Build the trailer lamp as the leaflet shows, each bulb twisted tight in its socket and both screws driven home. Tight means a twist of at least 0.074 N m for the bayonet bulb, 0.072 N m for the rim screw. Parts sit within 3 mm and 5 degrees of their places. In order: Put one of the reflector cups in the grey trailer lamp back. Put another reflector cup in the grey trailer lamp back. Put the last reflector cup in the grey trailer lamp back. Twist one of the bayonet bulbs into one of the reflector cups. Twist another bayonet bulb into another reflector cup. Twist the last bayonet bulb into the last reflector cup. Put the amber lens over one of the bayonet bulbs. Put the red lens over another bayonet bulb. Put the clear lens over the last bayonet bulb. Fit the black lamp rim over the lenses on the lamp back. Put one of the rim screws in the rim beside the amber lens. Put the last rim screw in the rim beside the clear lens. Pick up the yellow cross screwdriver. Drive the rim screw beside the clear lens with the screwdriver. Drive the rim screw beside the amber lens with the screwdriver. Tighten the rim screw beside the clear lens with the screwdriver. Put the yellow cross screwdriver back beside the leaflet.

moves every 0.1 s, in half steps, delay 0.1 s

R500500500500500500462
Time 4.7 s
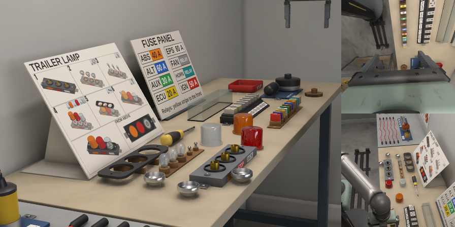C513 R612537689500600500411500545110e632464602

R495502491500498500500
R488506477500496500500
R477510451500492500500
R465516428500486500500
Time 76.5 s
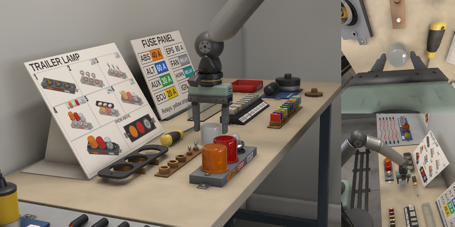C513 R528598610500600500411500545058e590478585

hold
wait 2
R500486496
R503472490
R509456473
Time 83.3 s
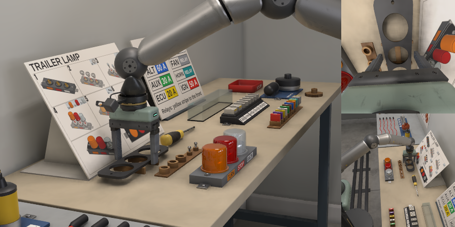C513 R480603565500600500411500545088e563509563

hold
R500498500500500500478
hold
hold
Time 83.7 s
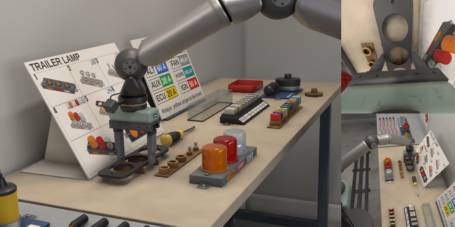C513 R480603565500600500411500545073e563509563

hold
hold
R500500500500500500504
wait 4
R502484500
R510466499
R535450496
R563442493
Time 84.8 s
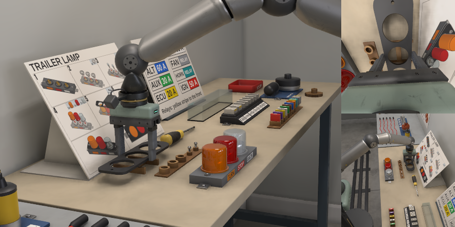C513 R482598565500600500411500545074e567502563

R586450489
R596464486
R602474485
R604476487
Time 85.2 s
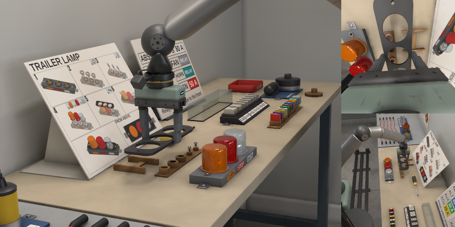C513 R501588562499600500410499545074e581481561

R602478487
R600482487
R590492487
R574504490498500498500
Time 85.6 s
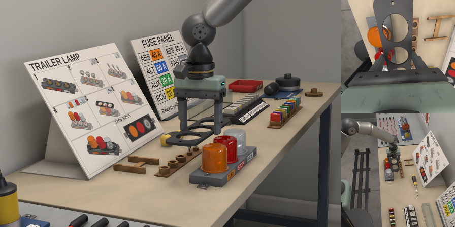C513 R524584560499600500411499545074e597468560

R545514493
R520518498
R506512499
hold
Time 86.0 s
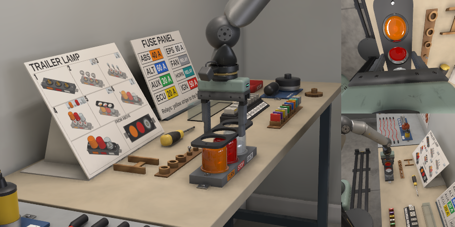C513 R533587558500600499411501545074e599467560

hold
hold
hold
R500510500
R498520502
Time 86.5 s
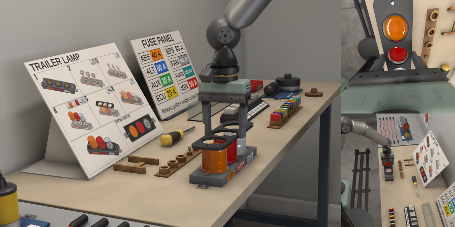C513 R532587558500600499411500545074e599467560

R498526502
R500528500
R502530500
R500532500
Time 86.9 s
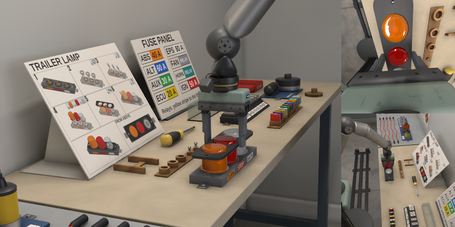C513 R532593558500600499411501545074e595469560

R500530500
R500528500e483512506
R500522500e487510505
R500514500e492506501
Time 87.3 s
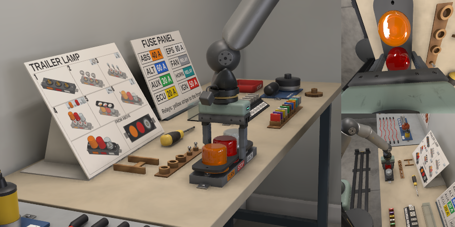C513 R532600558500600499410501545074e591472560

Re496504500
hold
R500500500
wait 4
R500500500500500500512
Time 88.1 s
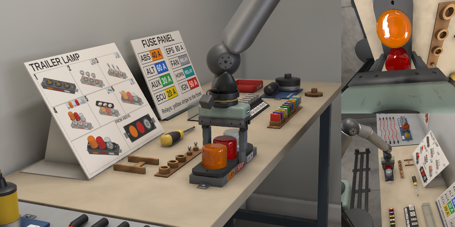C513 R532601558500600500411500545074e590473560

hold
hold
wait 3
R500484500
R500464500
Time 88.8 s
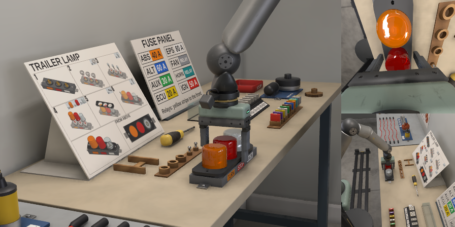C513 R532601558500600500411500545086e590473560

R500434500
R493418507
R472440535
R447476565500500500460
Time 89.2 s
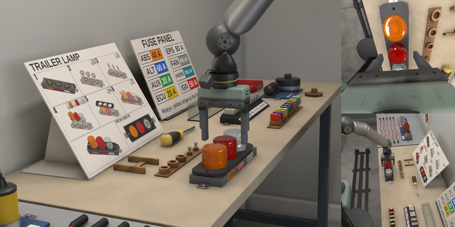C513 R532588559500600500411500545086e598467560

R435502580500500500460
R437512580500500500460
R444522568500500500485
R456530554
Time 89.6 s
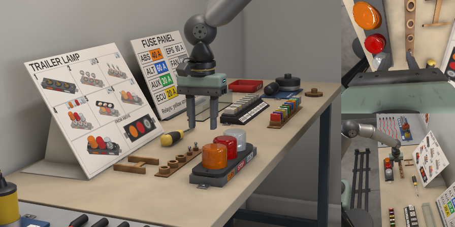C513 R517586577500600500411501545030e588475569

R475530531
R489524513
R498512504
hold
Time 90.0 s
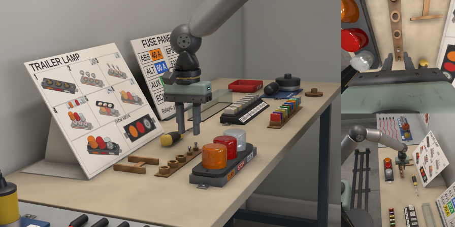C513 R512592583500600499410501544030e584480572

hold
R500500498
hold
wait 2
R500510500500500500490
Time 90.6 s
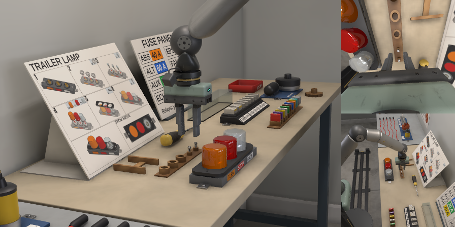C513 R513592583500600500410500545030e584480571

R500520500
R500530500
R500536500
R500530500
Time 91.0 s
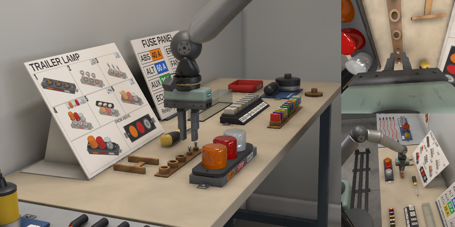C513 R513596583500600500410500545020e582481572

R500518500
hold
R500502500
R500500500500500500480
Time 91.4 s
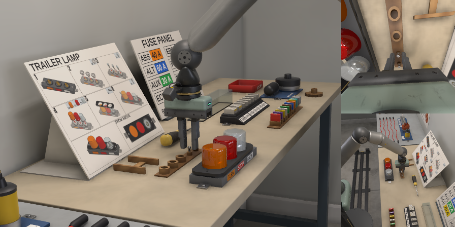C513 R512601583500600500410500545020e580484572

hold
hold
hold
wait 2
R500484500
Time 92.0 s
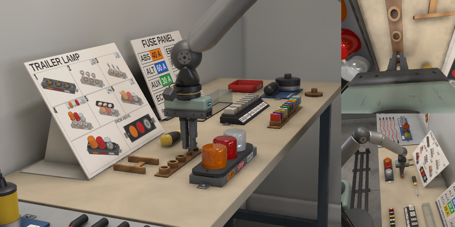C513 R513601583500600500410500545008e580484572

R500466496
R505448474
R508440449
R510444427
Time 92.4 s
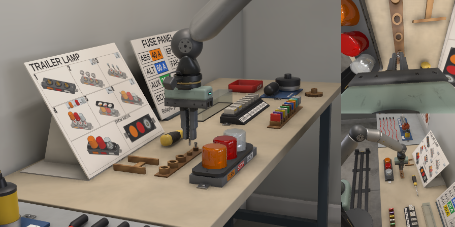C513 R513590577500600500410500545008e586478568

R511452413
R514456407
R514460407
R514468405500500500500
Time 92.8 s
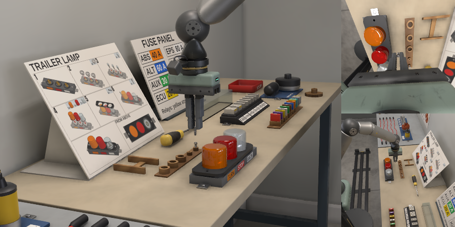C513 R516580557500600500411500545008e592472559

R514480403
R512510409
R510542421
R508562449
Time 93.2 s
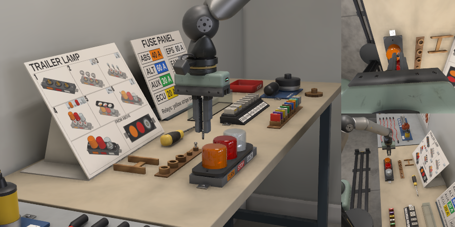C513 R519582537500600500411500545008e592472550

R503564474
R501550492
R500530498
R500512500
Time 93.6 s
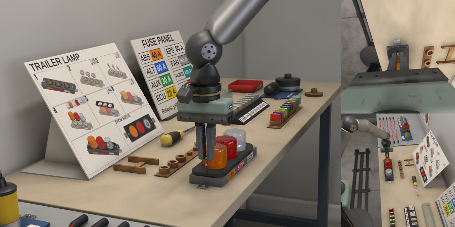C513 R520593533500600500411500545008e587476548

R500504500
hold
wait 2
R500502500
R500504500
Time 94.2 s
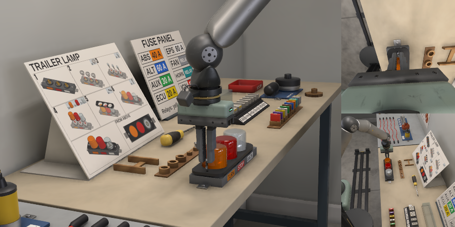C513 R520594533500600500411500545008e587476548

R500506500
R500508500
R500510500
R502510500
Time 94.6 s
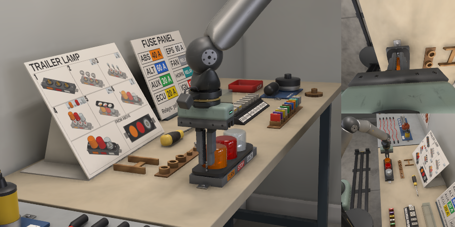C513 R520595533500600500411500545008e586477548

R502508500
R500508500
R498508500
R498508500
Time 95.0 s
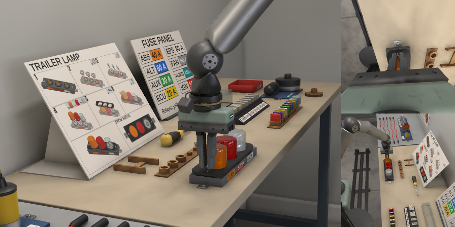C513 R520597533500600500411500545008e586478548

R500508500
hold
hold
R500502502500500500511
